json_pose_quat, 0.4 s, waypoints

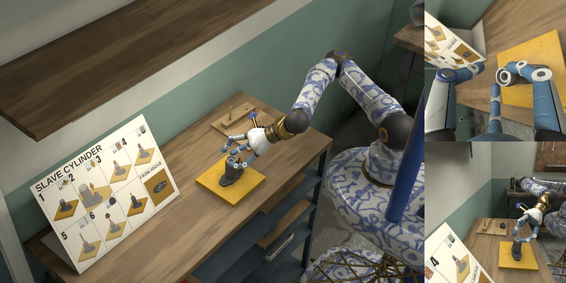R 440 332 126, 59 53 -61, -46 -40 -79, 42, tips 0 -29 147, 26 15 147, -25 15 147. Camera -471 1300 1381, 53 -52 -67, -70 -72 0
{"arm": {"position": [0.440, 0.332, 0.126], "rotation": [0.402, -0.818, 0.370, -0.180], "gripper": 0.042, "thumb": [0.000, -0.029, 0.147], "index": [0.026, 0.015, 0.147], "middle": [-0.025, 0.015, 0.147]}}

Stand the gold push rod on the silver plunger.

{"arm": {"position": [0.450, 0.322, 0.151], "rotation": [0.404, -0.817, 0.370, -0.180], "thumb": [0.000, -0.028, 0.147], "index": [0.025, 0.014, 0.147]}}
